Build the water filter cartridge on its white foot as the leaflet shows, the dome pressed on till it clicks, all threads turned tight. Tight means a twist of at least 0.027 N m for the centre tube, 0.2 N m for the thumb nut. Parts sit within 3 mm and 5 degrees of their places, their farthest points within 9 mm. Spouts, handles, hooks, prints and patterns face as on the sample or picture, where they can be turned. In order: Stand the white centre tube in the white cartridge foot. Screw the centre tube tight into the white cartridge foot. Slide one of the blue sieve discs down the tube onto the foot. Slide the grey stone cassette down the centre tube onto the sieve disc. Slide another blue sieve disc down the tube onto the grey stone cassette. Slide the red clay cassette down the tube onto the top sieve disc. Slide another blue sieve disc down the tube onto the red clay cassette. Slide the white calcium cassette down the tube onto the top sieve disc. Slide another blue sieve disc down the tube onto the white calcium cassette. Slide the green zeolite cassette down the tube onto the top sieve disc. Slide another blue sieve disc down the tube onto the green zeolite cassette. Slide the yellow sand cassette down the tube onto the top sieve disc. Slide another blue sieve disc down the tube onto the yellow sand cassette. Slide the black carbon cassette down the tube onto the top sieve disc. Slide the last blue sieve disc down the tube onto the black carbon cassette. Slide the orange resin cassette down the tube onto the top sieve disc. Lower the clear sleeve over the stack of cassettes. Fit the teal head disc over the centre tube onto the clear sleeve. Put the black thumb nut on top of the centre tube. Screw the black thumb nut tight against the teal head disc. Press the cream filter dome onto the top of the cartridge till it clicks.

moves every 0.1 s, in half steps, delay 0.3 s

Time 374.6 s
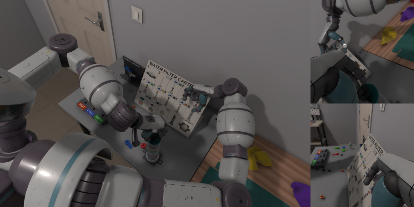C554 R551706402459588477454501589039t522517645i522598646m509554593e569681284 L505701353504600501419503441040t522472653i534412655m509412655e402644426

hold
L498500502
hold
hold
hold
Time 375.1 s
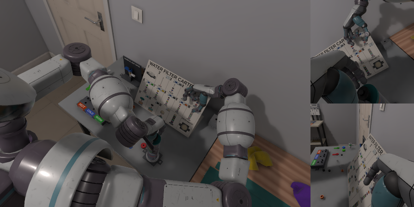C554 R551706402459588478454501589039t522517645i522598646m509554593e569681284 L505700353503600504447505415040t522472653i534412655m509412655e417649417

L502502500
hold
L500500500
hold
hold
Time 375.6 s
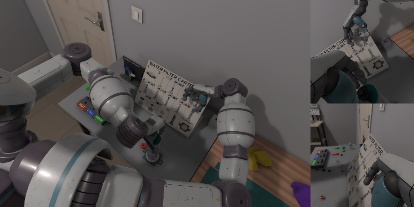C554 R551706402459588478454501589039t522517645i522598646m509554593e569681284 L505701353503600504447505415040t522472653i534412655m509412655e418648417

L498500498500508502500t500496500i500504500m500504500
L498500498500522502500t500494500i500505500m500505500e481484514
L498500502498554500500i500505500m500505500
L497500503498586500500t499495500i500505500m500505500e405468551
L495498503498604500500t499496500i500505500m500501500
L497498503498606498500t499500500i500505500e390472543
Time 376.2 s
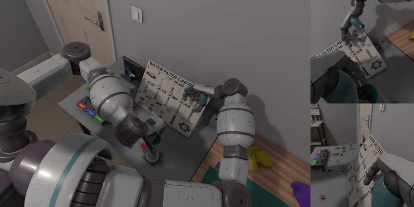C554 R551706401459588478454501589039t522517645i522598646m509554593e569681284 L505701353502600504441505419034t522469653i534415655m509415655e416647418

L499498504497596497500i500502500
L499500504496586499500t500494498i499502499m500505498
L500500502496578499500t501487497i499505498m500507498e458462513
L502498502496570499500t501484496i499507498m500508497e480442506
L501498504496562499500
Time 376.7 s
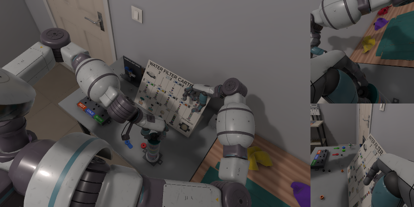C554 R551706402459588478454501589039t522517645i522598646m509554593e569681284 L505701353503600502400504491028t522467654i534420655m509417655e393639429

L503498503496560499500
L503498503498558500500e509506498
L503498503498558500500m500507498e517520496
L504498501498560500500
L504498501498562500500
